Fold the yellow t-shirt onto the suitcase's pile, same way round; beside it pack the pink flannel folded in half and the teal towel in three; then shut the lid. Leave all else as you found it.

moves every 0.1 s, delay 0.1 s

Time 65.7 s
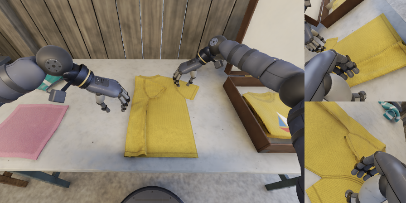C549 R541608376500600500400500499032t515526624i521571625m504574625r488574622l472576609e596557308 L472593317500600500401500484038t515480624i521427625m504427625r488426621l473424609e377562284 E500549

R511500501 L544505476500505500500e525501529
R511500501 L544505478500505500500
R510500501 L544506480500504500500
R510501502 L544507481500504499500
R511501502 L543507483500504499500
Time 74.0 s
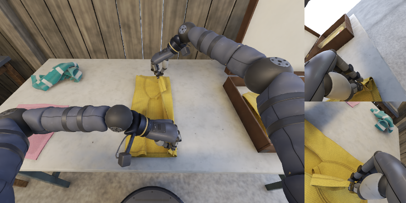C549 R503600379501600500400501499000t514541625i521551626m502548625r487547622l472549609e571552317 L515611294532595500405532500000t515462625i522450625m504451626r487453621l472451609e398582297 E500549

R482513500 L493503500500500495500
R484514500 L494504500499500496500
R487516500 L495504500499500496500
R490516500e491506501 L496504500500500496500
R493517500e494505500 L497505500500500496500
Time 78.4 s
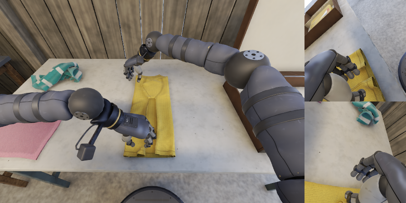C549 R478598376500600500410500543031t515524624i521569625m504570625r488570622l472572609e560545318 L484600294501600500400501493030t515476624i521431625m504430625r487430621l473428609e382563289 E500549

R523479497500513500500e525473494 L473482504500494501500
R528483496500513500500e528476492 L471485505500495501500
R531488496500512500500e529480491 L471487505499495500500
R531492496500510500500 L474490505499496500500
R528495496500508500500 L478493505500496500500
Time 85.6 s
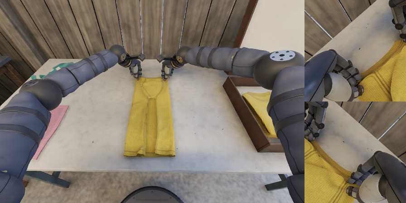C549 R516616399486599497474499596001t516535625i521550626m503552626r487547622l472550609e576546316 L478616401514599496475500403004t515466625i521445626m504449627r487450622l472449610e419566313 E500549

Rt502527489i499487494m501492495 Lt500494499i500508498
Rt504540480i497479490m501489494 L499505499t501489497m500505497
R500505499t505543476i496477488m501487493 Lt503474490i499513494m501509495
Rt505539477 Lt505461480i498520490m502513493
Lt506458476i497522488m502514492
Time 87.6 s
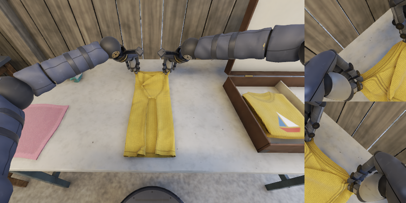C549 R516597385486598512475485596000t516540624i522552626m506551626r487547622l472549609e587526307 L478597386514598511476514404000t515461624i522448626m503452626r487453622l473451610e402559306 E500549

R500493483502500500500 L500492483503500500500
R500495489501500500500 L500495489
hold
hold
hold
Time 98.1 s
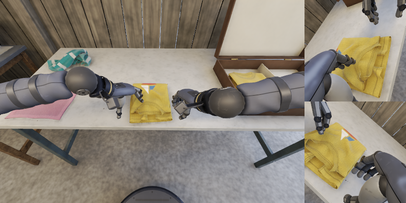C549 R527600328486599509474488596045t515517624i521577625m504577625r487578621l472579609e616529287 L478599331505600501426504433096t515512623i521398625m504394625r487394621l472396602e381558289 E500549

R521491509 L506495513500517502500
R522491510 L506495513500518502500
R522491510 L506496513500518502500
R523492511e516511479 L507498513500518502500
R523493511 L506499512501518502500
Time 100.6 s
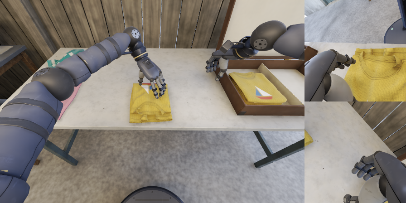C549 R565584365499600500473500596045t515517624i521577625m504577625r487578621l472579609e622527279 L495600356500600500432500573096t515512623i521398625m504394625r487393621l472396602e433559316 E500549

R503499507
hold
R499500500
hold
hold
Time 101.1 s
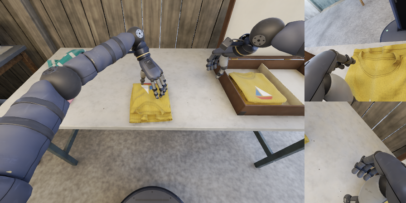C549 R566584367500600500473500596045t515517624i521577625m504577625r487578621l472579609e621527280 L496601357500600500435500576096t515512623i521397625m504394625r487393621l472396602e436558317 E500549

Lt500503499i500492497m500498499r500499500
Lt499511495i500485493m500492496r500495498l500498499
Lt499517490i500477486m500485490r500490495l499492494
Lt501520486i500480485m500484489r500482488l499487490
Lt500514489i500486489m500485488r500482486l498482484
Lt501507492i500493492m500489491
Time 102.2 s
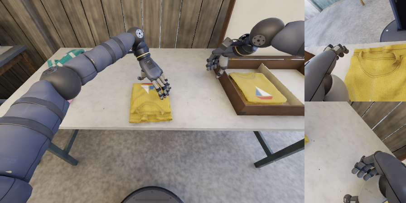C549 R566584367500600500473500596045t515517624i521577625m504577625r487578621l472579609e621527280 L496602357500600500435500576096t515536606i521370607m504369608r487370605l470376585e436559317 E500549

L497512507
L497514507
L497515506
L497516505
L499517503
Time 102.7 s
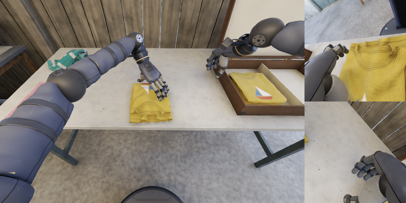C549 R566584367500600500473500596045t515517624i521577625m504577625r487578621l472579609e621527280 L494608360500600500435501576096t515536606i521370607m504369608r487370605l470376585e440562317 E500549

L500517501
L500516501
L500516500
L500514500
L500511500
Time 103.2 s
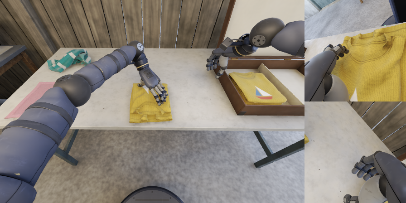C549 R566584367500600500473500596045t515517624i521577625m504577625r487578621l472579609e621527280 L494617361500600500435500576096t515536606i521370607m504369608r487370605l470376585e441566316 E500549

L500506500
hold
hold
hold
L500502500
L500503500
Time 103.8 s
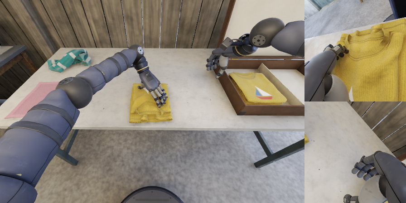C549 R566584367500600500473500596045t515517624i521577625m504577625r487578621l472579609e621527280 L494620361500600500435500576096t515537606i521370607m504369608r487370605l470376585e442567316 E500549

L500503500
L500503500
hold
Lm501501501
hold
Lt500499501
Li500501500
L500501501500497501500
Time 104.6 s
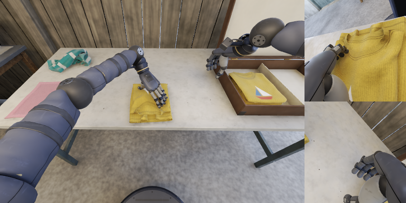C549 R566584367500600500473500596045t515517624i521577625m504577625r487578621l472579609e621527280 L494621361501600500435501576096t515537606i521370607m504369608r487369605l470376585e442567316 E500549

L500501503500492501500
L500502504500489500500m500501501e489499500
L499502504500488500500
L499501505500488500500t501500501m499502501
R500500500 L500501505500488500500
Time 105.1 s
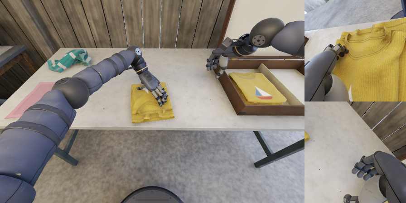C549 R566584367500600500473500596045t515517624i521577625m504577625r487578621l472579609e621528280 L494621362500600499424500565096t514536606i521370607m505369608r487369605l470376585e437568316 E500549

L500501505500488500500
L500502505500488500500t502500500m499502501
L499502504500488500500m498501501
L499502504500488500500
L499502505500487500500
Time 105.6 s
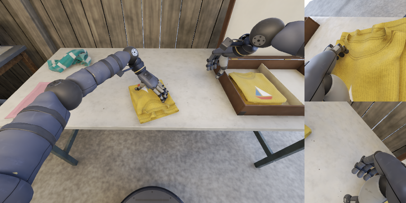C549 R566583367500600500473500596045t515517624i521577625m504577625r487578621l472579609e621527280 L495621365500600499412500547096t515536607i521371607m504370608r487369605l470376585e431569315 E500549

L500502505500487500500
L500502504500488500500
L499502504500488500500t500499499m499502501
L499502505500488500500
L499501505500488500500i500500501
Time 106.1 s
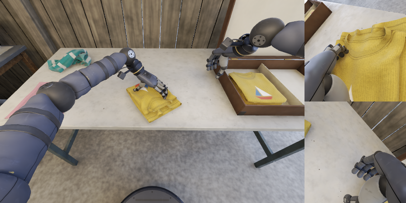C549 R566583367500600500473500596045t515517624i521577625m504577625r487578621l472579609e621527280 L495621367500600500404501527096t515536606i521371607m504370608r487369605l470376585e426570314 E500549

L500501503500491500500
hold
Lt501501500
hold
Li500500499
Lm499501500
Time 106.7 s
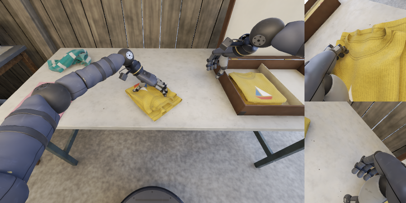C549 R566583367500600500473500596045t515517624i521577625m504577625r487578621l472579609e621527280 L495620368501600500402501518096t515537606i521370607m504370608r487369605l470376585e424570313 E500549

L499502501500499501500
hold
Lm500500501
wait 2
Li499500501
L500502500500496500500e495496500
L500502501500490500500e489496498
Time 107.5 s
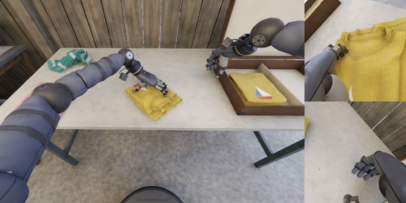C549 R566583367500600500473500596045t515517624i521577625m504577625r487578621l472579609e621527280 L495621368501600500401501515096t515537606i521370607m504369608r487369605l470376585e423569313 E500549

L499501502500485500500
L499502502500483500500t501499501m499501501
L499502501500483500500i500501500
L499502501499483501500
L499501501499483501500m499502500
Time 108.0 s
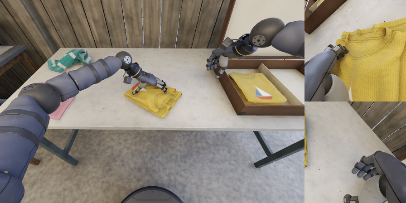C549 R566583367500600500473500596045t515517624i521577625m504577625r487578621l472579609e621527280 L495621369500600500401500486096t515536606i520370607m504369608r487369605l470376585e417569311 E500549

L500502501500483500500i501500500
L500502501500483500500
L499501501500483500500
L499502501500483500500
L500502501500483500500t500500501
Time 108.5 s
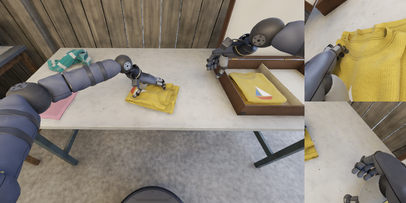C549 R566583367500600500473500596045t515517624i521577625m504577625r487578621l472579609e621527280 L495621369501600500410501457096t515536606i521370607m504370608r487369605l470376585e412566310 E500549

L500502500500483500500e497490501
L500501500500483500500m499500501
L499501500500483500500
L499502500499483500500t502500500
L499502500499483500500
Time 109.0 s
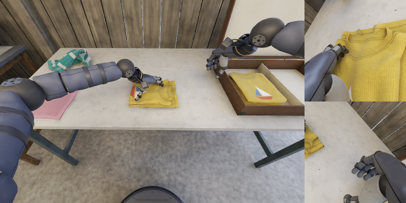C549 R566583367500600500473500596045t515517624i521577625m504577625r487578621l472579609e621527280 L495621369501600500427500432096t514536607i521370607m504370608r487369605l470376585e410563310 E500549

L500502500500483501500t502499499
L500502501500483501500i500501501
L500502501500483500500
L500502500500483500500
L500502499500484500500t501500500
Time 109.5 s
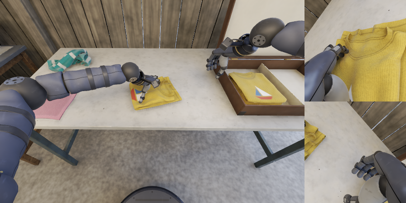C549 R566583367500600500473500596045t515517624i521577625m504577625r487578621l472579609e621527280 L495621369501600501453501412096t515536606i521370607m504370608r487369605l470376585e412563311 E500549

L500502499499484500500e507498503
L500502499499483500500
L500502499500483501500t501501499
L500502499500483501500t500501499i499501500
L499502499499483500500
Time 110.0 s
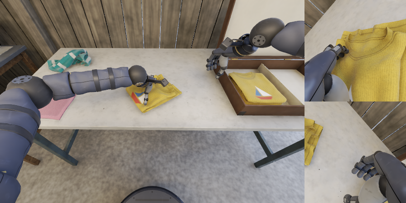C549 R566584367500600500473500596045t515517624i521577625m504577625r487578621l472579609e621528280 L496621369500600501482501402096t515536605i521371607m504370608r487369605l470376585e416563312 E500549

L500502499499483500500t500501499
L500502499499483500500
L500502498499483500500
L500502498500483501500
L499502498499483501500i501500500e515499504
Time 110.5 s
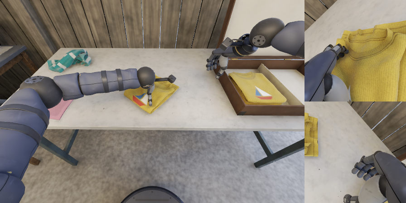C549 R566584367500600500473500596045t515517624i521577625m504577625r487578621l472579609e621528280 L496621368500600501509501400096t515537605i520371607m504369608r487369605l470376585e422564314 E500549

L500501497499483500500
L500501497499483500500t501501499
L500502497499483500500m499501500
L500502497499483500500
L500502497500483500500
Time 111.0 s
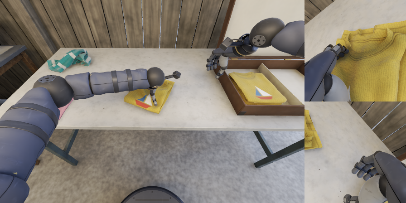C549 R566583367500600500473500596045t515517624i521577625m504577625r487578621l472579609e621527280 L496621367500600500542500409096t515537605i521370607m504369608r487369605l470376585e430565315 E500549

L500502497500483500500i500500501
L500501497499483500500
L500501497499483500500m499501501e517500502
L500502498499487500500
L500501499
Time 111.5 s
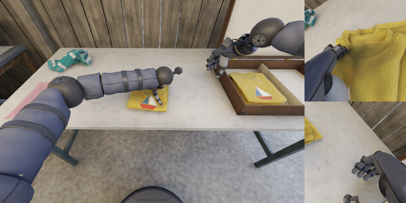C549 R566583367500600500473500596045t515517624i521577625m504577625r487578621l472579609e621527280 L496621366500600500564500423096t515537605i521370607m504369608r487369605l470376585e437566316 E500549

L500501499499498500500
hold
Lt500501500
hold
Li500501500
Lm500502501
Lt500500499
hold
Lm499502502
hold
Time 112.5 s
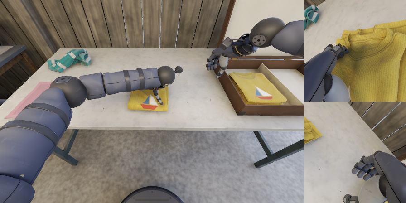C549 R566583367500600500473500596045t515517624i521577625m504577625r487578621l472579609e621527280 L496620366500600500565500424096t515537605i521370607m504370608r487369605l470376585e438566316 E500549

hold
Lm499502501
hold
Lt501500499
hold
hold
hold
Lt501501498
Lt501502498
Lt502502498
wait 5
Li499500500
Lm499501500
hold
Li501500500
hold
hold
hold
L500502500500497500500t500501498m500502501
L500502500500495500500i500500501
L500501500500495500500
L499500500499495499500m499501502
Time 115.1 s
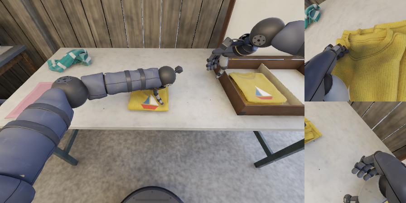C549 R566583367500600500473500596045t515517624i521577625m504577625r487578621l472579609e621527280 L496621366500600500568501426096t514537605i521370607m504370608r487369605l470376585e439566316 E500549

L499494500t502502498i500501500
L500487499
L500481500500499500500t502501500
L500478500t500500501m500500499
L500479500m501499499
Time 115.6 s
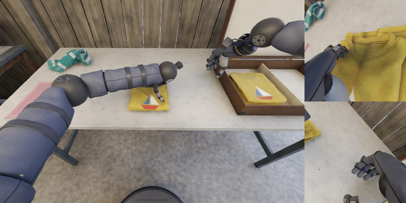C549 R566583367500600500473500596045t515517624i521577625m504577625r487578621l472579609e621527280 L496613365500600500571500429096t516537605i521371607m503371609r487369605l470376585e439563316 E500549

L500483500t500499501e498484501
L500490500e499487501
Le501493501
hold
hold
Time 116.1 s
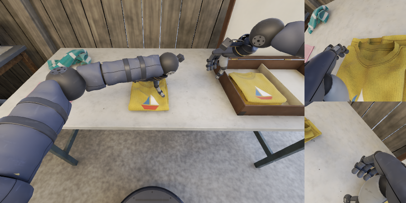C549 R566583367500600500473500596045t515517624i521577625m504577625r487578621l472579609e621527280 L496608365500600500571500429096t516537606i521371607m504370609r487369605l470376585e439558317 E500549

hold
Lt500498503i500503503m500501501
Lt500492508i500509509m500507505r500503503l500500501
Lt501484513i500520515m500515512r500510509l500505506
Lt499479513m500517513r500519514l501511511
Lt501483509r500515511l501514513
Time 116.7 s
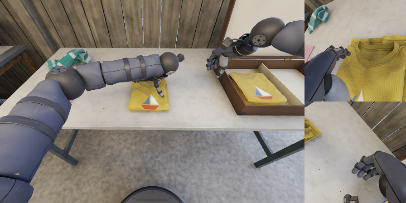C549 R566583367500600500473500596045t515517624i521577625m504577625r487578621l472579609e621527280 L496608365500600500571500429096t516522618i521387621m504382619r487379613l470381590e439558317 E500549

Li500507504m500511506
Lt500496502r500508504
Ll501504503
R499500501t500496500i500504500m500504500r500503500l500504500 L499500501500501500500t499492502i500505502m500506501r500509502l501508505
R493502504t500492500i500507500m500507500r500507500l500507500e494495506 L496498504500505500500t499487501i500511501m500513500r500514501l501513507
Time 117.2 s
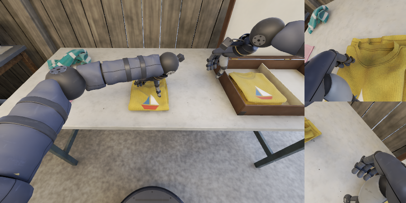C549 R566583367500600500473500596045t515517624i521577625m504577625r487578621l472580609e621527280 L496608365500600500571500429096t515512623i521396625m504393625r487393621l471392600e439558317 E500549

R487505507500500501500m500507500 L492496508501509499500t500486501i500512501r500513500
R482506510 L489496510501512498500t500488500i500511500m500512500r500512500
R479506511500500502500 L488496512501513498500t500491500i500509499m500512500r500511500l501507503
R478507512500500502500 L487495513501515498500t500496500i500503500m500505500r500505500l501509503
R477508513500500502500 L486494514501516498500t500496500i500503500m500505500r500505500
